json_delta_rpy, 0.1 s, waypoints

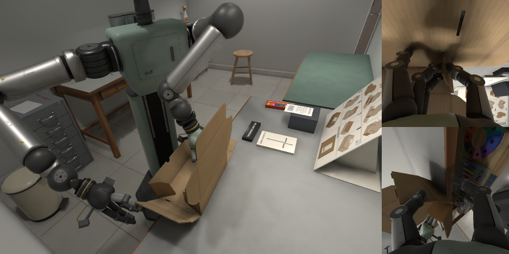R 509 -311 821, 55 62 -56, -49 -31 -82, 101, tips 0 -50 145, 23 20 147, 0 69 147, -23 48 147. L 453 19 815, 36 28 -89, -51 86 7, 0, tips 0 9 141, 23 -71 148, 0 -6 145, -23 2 144. Base. Camera 938 -312 1388, -72 38 -58, 51 85 -9

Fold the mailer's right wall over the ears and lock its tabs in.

{"right": {"position": {"x": -19.8, "y": 31.0, "z": 31.7}, "rotation": {"roll": -2.3, "pitch": 11.6, "yaw": -2.3}, "grip": 0.83, "thumb": {"thumb_x": 0.0, "thumb_y": -4.3, "thumb_z": -0.1}, "index": {"index_x": 0.0, "index_y": -0.1, "index_z": 0.1}, "middle": {"middle_x": 0.0, "middle_y": -0.8, "middle_z": 0.1}, "ring": {"ring_x": 0.0, "ring_y": 0.2, "ring_z": 0.0}}, "left": {"position": {"x": 0.1, "y": 2.5, "z": -9.6}, "rotation": {"roll": 1.5, "pitch": 0.9, "yaw": -0.1}, "thumb": {"thumb_x": 0.0, "thumb_y": -14.1, "thumb_z": -7.2}, "index": {"index_x": 0.0, "index_y": -2.0, "index_z": -0.4}, "middle": {"middle_x": 0.0, "middle_y": 14.1, "middle_z": -6.2}, "ring": {"ring_x": 0.0, "ring_y": 7.2, "ring_z": -3.5}}, "base": {"forward": 0.4, "left": -0.3, "turn_left": 0.0}}
